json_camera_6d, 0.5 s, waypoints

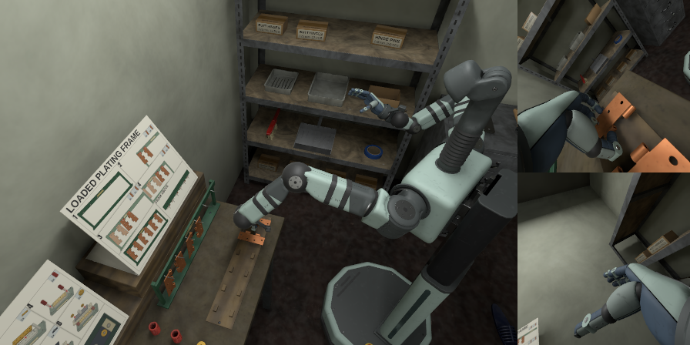R 393 -286 1323, -92 14 -36, -27 -90 34, 81, tips 13 -10 103, 18 89 104, 3 90 105, -11 90 102. L -4 198 1316, 1 69 73, -31 69 -65, 23, tips 13 -15 91, 14 -63 91, 5 -36 56, -8 -34 51. Base. Camera 1103, -1 -69 -73
{"right": {"position": [0.393, -0.286, 1.323], "rotation": [0.278, -0.413, -0.867, -0.267, -0.900, 0.343], "gripper": 0.081, "thumb": [0.013, -0.010, 0.103], "index": [0.018, 0.089, 0.104], "middle": [0.003, 0.090, 0.105], "ring": [-0.011, 0.090, 0.102]}, "left": {"position": [-0.004, 0.198, 1.316], "rotation": [0.950, 0.218, -0.222, -0.311, 0.692, -0.652], "gripper": 0.023, "thumb": [0.013, -0.015, 0.091], "index": [0.014, -0.063, 0.091], "middle": [0.005, -0.036, 0.056], "ring": [-0.008, -0.034, 0.051]}, "base": [0.000, 0.000, 0.000]}

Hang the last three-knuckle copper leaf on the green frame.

{"right": {"position": [0.392, -0.285, 1.323], "rotation": [0.278, -0.413, -0.867, -0.267, -0.901, 0.343], "gripper": 0.081, "thumb": [0.013, -0.010, 0.103], "index": [0.018, 0.089, 0.104], "middle": [0.003, 0.090, 0.105], "ring": [-0.011, 0.090, 0.102]}, "left": {"position": [-0.006, 0.187, 1.303], "rotation": [0.968, 0.170, -0.187, -0.253, 0.690, -0.678], "gripper": 0.008, "thumb": [0.013, -0.019, 0.090], "index": [0.014, -0.059, 0.090], "middle": [0.005, -0.037, 0.056], "ring": [-0.008, -0.035, 0.050]}, "base": [0.000, 0.000, 0.000]}
